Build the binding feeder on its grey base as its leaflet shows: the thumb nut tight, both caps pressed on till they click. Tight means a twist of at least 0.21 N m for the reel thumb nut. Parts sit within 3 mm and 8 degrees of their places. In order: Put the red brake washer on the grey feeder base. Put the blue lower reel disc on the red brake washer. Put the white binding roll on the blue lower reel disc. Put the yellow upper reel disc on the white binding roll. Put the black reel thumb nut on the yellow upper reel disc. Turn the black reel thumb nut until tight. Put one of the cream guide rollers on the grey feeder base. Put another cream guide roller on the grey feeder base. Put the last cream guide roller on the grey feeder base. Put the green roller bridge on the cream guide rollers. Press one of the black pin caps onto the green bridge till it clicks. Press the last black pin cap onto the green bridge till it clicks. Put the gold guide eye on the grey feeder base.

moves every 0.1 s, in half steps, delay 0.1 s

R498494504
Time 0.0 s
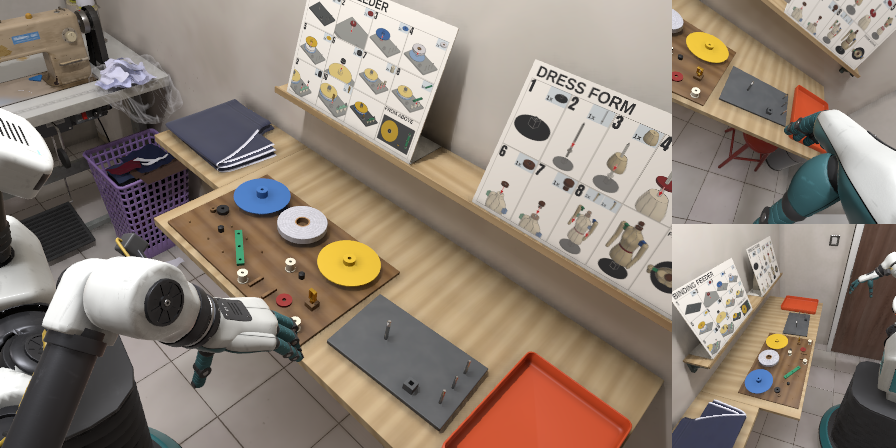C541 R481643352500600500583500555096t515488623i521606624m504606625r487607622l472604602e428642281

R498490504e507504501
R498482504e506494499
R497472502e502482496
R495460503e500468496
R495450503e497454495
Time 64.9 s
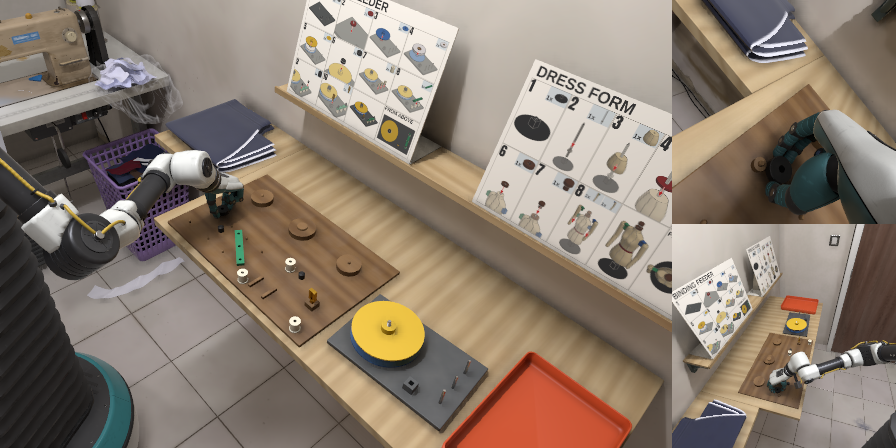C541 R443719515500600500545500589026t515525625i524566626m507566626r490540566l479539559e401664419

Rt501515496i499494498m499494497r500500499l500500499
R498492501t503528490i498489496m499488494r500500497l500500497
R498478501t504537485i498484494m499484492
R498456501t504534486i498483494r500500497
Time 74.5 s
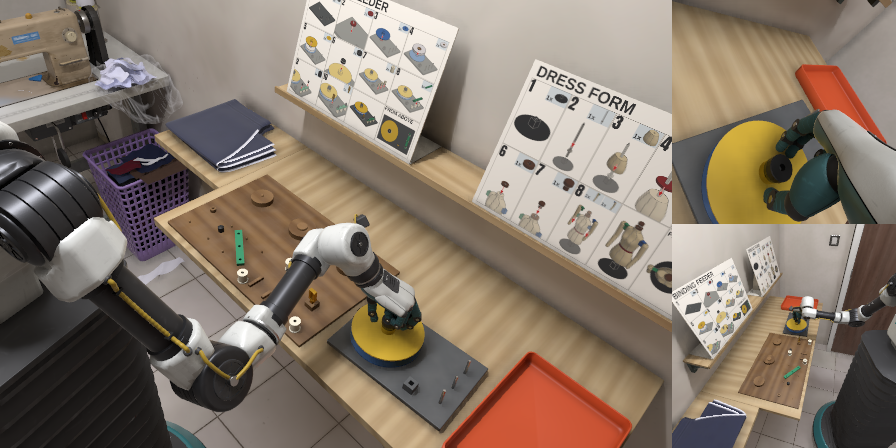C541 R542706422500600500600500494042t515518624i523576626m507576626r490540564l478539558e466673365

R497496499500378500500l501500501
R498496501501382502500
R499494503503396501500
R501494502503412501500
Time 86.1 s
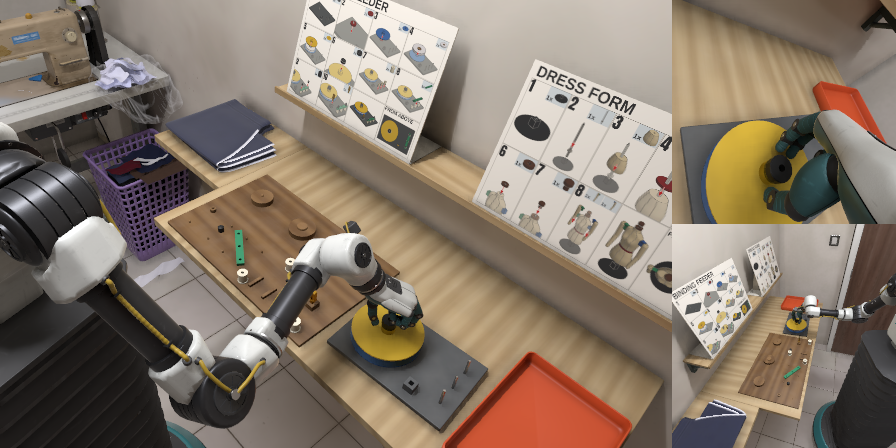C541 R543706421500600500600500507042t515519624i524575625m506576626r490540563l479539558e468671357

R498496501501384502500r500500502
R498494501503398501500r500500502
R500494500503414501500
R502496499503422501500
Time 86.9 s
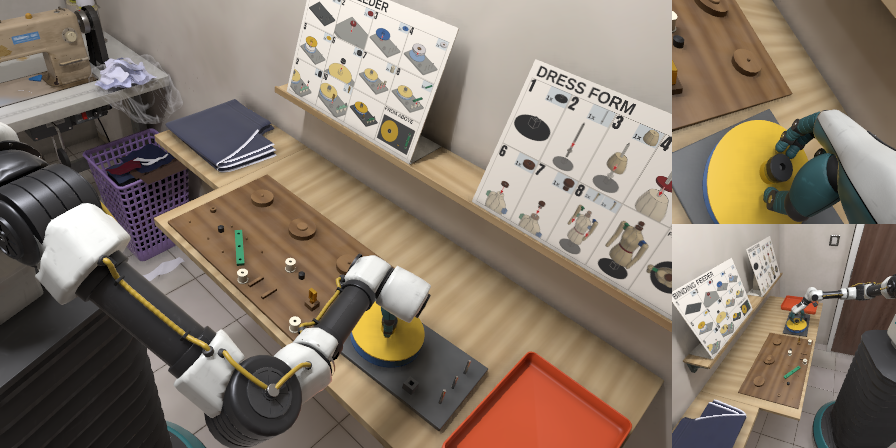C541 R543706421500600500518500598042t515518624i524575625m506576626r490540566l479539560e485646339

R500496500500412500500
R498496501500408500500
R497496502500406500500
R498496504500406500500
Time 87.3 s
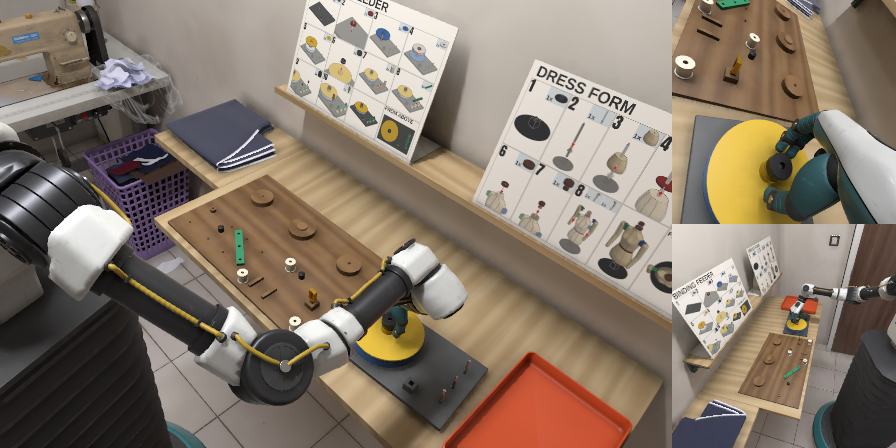C541 R543706421500600500469500595042t515518624i524575625m506576626r490540566l479539560e488649354

R497496502500412500500t500505500i500495500m500495500
R494496501498428501500
R495496499497444499500i500495500m500494500
R495494499497454499500t500504500i500495500m500494500
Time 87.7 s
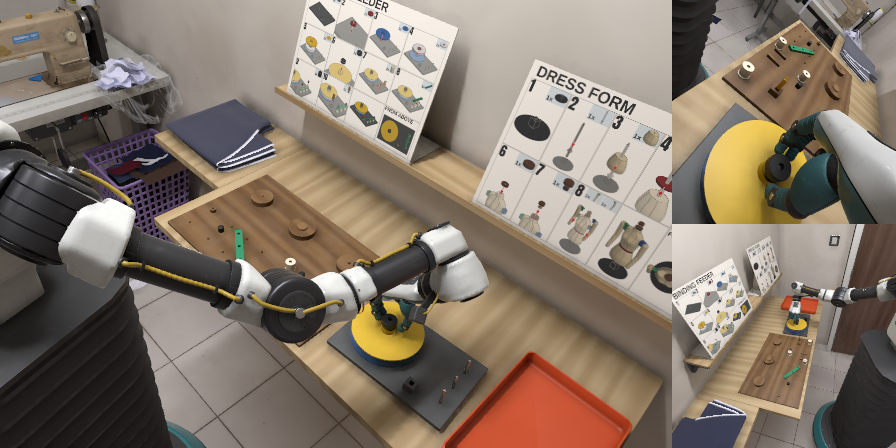C541 R543707422500600501421499561033t515522624i524571625m506571626r490540566l479539560e492647379

R494494497497470499500t500504500i500495500m500494500
Rt500504500i500497500m500494500
Rt500504500i500501500m500494500
Rt500499500i500501500m500494500
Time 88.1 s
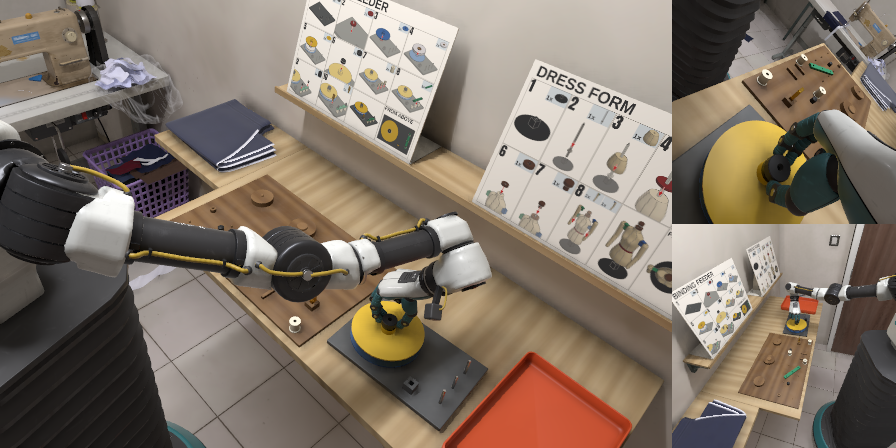C541 R543706422499600501411499546025t515526624i524568626m506565626r490540566l479539560e493639392

Rt501507499i499494499m500496498
R495496496499512498500t502518495i499488497m500491495r500500497l500500497
R497496495499530498500t502519494m500491495l501500497
R496496493499542498500t501513496i499493498m500494497r500500497
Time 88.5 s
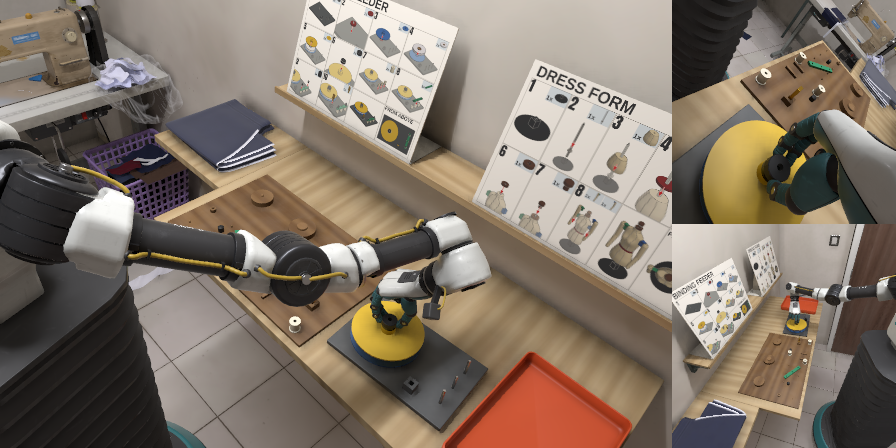C541 R543706422500600500413500550022t514528624i524566626m506563625r490540564l479539558e493641391

R496496493499554498500t502507499i499495499m500496499r500500497l501501498
R497496495500570500500t503504499i499496499m500497499l500500498
R497496495500586500500t503502500i499497500m500497499r500500497l500500498
R497496495500594500500t503502500m500497499r499501498l500500498
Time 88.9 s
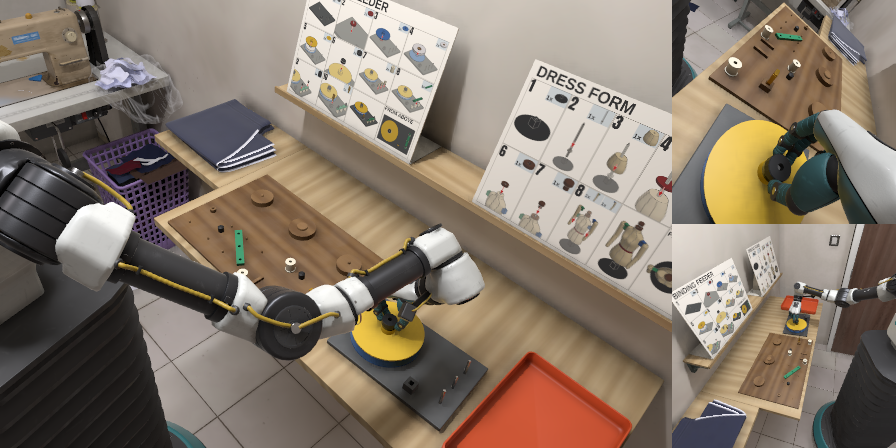C541 R543706422500600500439500579023t514528624i524567626m506565626r491540561l479540555e491649373

R495496496500596500500t502501500i499497499m500498499r499501499l500501499
R495498496502596499500t502500500i500497499r500501501l500500501
R495498499502590499500t501500500r500500503l500500502
R495498499502582499500l500499502
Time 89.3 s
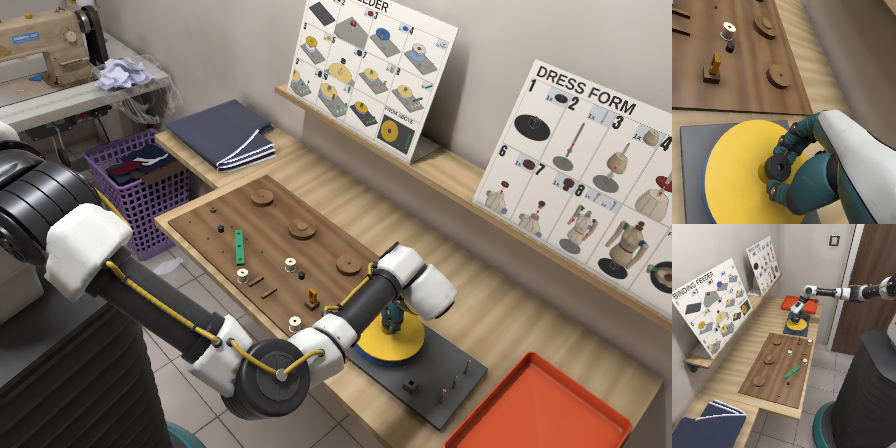C541 R543706421500600499495501600025t515527624i524568626m506566626r490541560l479540555e487648348

R496498500502578499500t501504499i499496499m500495498
R496498500502578499500t501505499r500500499l500500499
R494496501502580499500t501505499m500495498
R494496501502580499500t501507498i499495499m500494498r500501498l501501498
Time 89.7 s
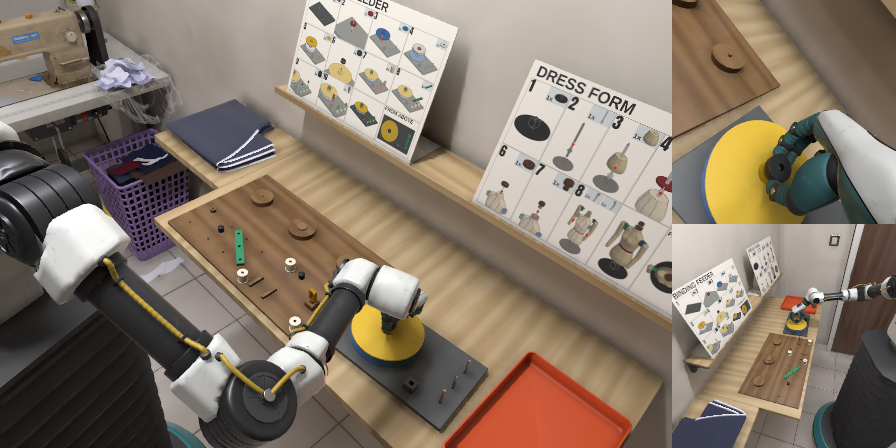C541 R543706421500600500545500589024t515527624i524567626m506565625r490541561l478540556e483647338

R495496503500590500500r500501497l501501498
R497496502500604500500l501501498
R497496502500618500500t502508498r500501497l500501498
R497496502499622498500t502509498m500494498l500501498
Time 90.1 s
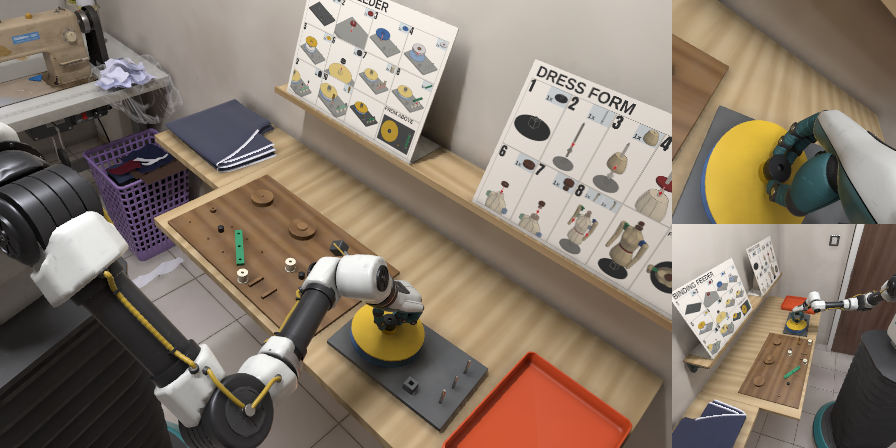C541 R543706421499600500588501547024t515527624i524567625m506565625r490542558l479541553e475659342

R496496505499624498500
R496496505499624498500r499501499
R498496504499624498500t501509498
R498496504497624499500
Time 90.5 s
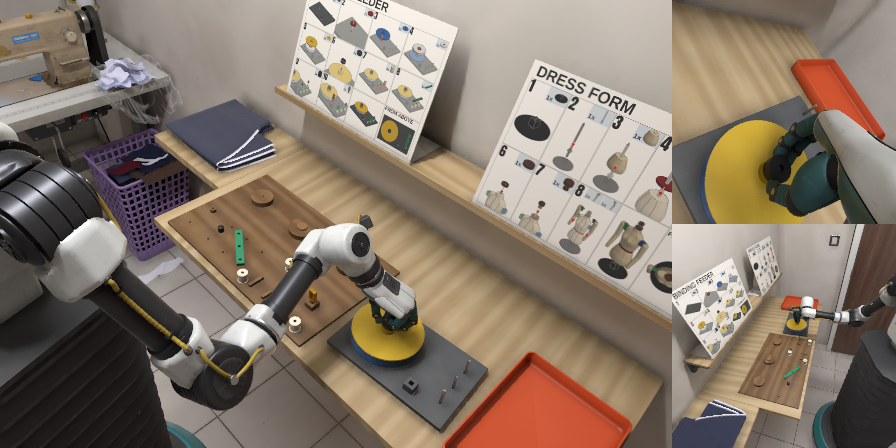C541 R542706421500600501595501469023t515527624i524566625m507564625r490543557l478542551e466673366

R499496505497612499500
R499496505497596499500t502508498i500497499m499496498r500500499
R499496503500564500500t501503500i500499500m500498500
R499496503500528500500t501499500i500501500m501500500r500500501
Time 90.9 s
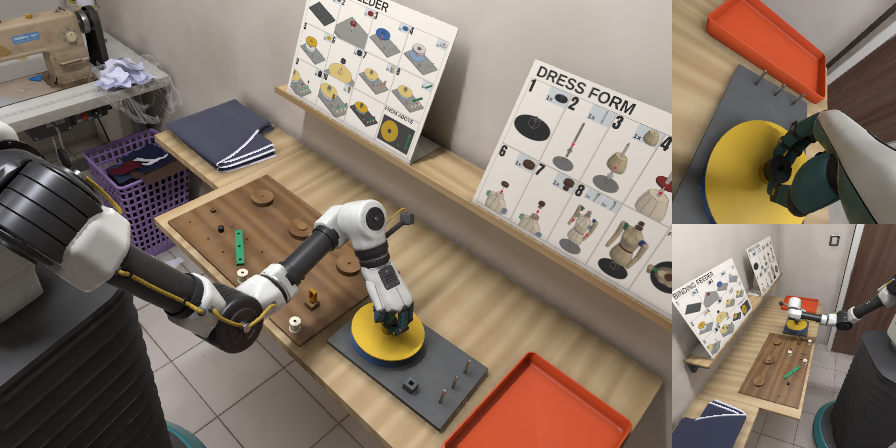C541 R542707421500600500553500415024t514527624i524566625m506565625r490543556l478542551e467670390

R498496501500484500500t501497500i500502500m501502500r500500501
R498496501499450498500t501495500i500504500m500504500
R497496499502418499500t501492500i500509500m500510499r500500502l500499501
R497496499502396499500t500495500i500507500m499510499r500500504l500500503
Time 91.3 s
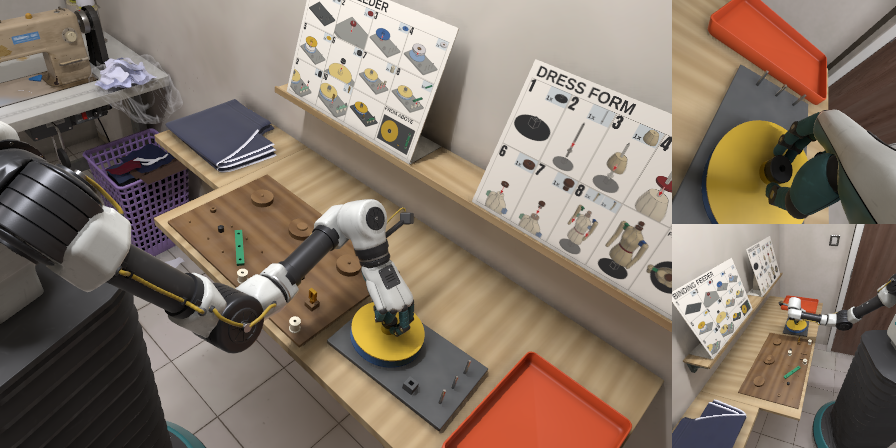C541 R543707422500600500559500419029t515524624i524569626m507568626r490543557l478542551e467670390

R496496498502382499500m500506500r500498505l500499503
R496496498500380500500m500501500r500499504l501497504
R497496499500378500500l501498504
R498496501502376499500m500499500r500500502l501499503
